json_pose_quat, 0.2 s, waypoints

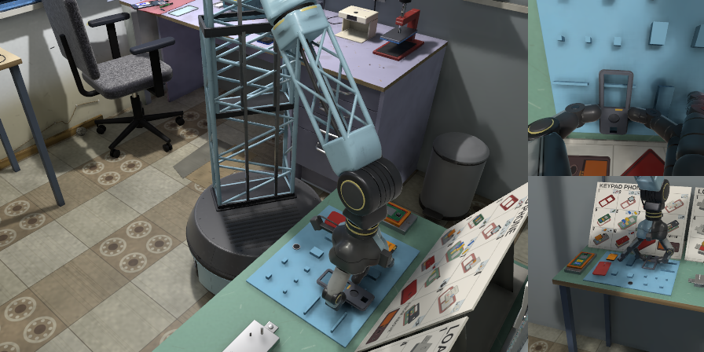R 858 -26 19, -2 -1 -100, -58 82 0, 39, tips 0 -35 158, 30 118 163, 0 28 160, -30 116 164. Camera 1421 -356 798, -77 20 -61, 26 97 0
{"arm": {"position": [0.858, -0.026, 0.019], "rotation": [0.010, 0.304, -0.953, 0.003], "gripper": 0.039, "thumb": [0.000, -0.035, 0.158], "index": [0.030, 0.118, 0.163], "middle": [0.000, 0.028, 0.160], "ring": [-0.030, 0.116, 0.164]}}

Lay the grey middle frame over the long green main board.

{"arm": {"position": [0.854, -0.022, 0.038], "gripper": 0.024, "thumb": [0.000, -0.032, 0.157], "index": [0.030, 0.114, 0.166], "middle": [0.000, 0.025, 0.159], "ring": [-0.030, 0.115, 0.165]}}
